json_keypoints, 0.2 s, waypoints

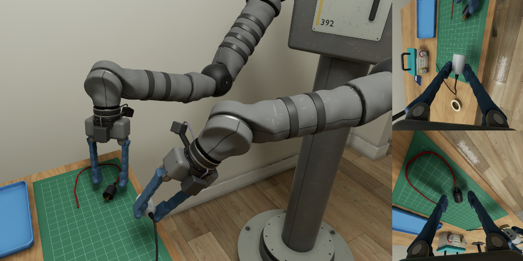R 675 -363 46, 23 11 -97, -42 91 0, 54. L 736 -169 103, 39 -49 -78, -68 41 -60, 29. Camera 1053 177 596, -68 -49 -54, -58 82 0
{"right": {"points": [646.9, -376.0, 162.2, 690.2, -396.2, 46.1, 659.2, -329.2, 46.3]}, "left": {"points": [688.8, -109.5, 196.3, 718.9, -158.6, 88.2, 752.3, -178.8, 117.7]}}

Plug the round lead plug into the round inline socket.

{"right": {"points": [652.5, -372.8, 139.0, 696.1, -393.2, 23.1, 665.0, -326.3, 23.1]}, "left": {"points": [688.6, -109.5, 196.2, 722.1, -160.5, 91.1, 748.8, -176.6, 114.7]}}
